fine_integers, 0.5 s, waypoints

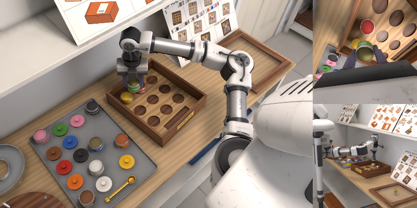R 740 -99 121, 0 1 -100, -70 -71 -1, 49. Base. Camera 206 351 967, 39 -42 -82, -73 -68 1
73995,-9939,12092,-28923,11912,80,4877,0,0,0

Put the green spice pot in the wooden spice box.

76144,-22433,11340,-28944,11937,47,3878,-4,-11,-1
